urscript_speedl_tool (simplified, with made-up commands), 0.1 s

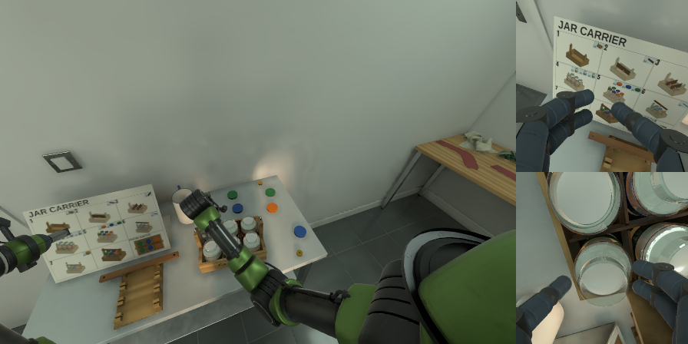R -201 687 446, -1 100 -1, 9 -1 -100, 63, tips 0 -41 145, 12 40 146, -12 40 147. L -571 478 270, -44 64 63, 82 0 57, 18, tips 0 18 145, 12 -17 147, -12 -17 147. Base. Head -20 41. Camera 808, 0 66 76, 100 0 0

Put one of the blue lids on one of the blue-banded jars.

right: speedl(in_tool([-0.005, 0.000, -0.070, 0.00, 0.00, 0.00]), a=5)
right: rq_move(126)
right: set_thumb([0.000, 0.000, 0.000])
right: set_index([0.000, 0.000, 0.000])
right: set_middle([0.000, 0.000, 0.000])
left: speedl(in_tool([0.000, 0.000, 0.000, 0.00, 0.00, 0.00]), a=5)
left: rq_move(219)
left: set_thumb([0.000, 0.000, 0.000])
left: set_index([0.000, 0.000, 0.000])
left: set_middle([0.000, 0.000, 0.000])
set_base([0.000, 0.000, 0.00])
set_head([0.00, 0.00])
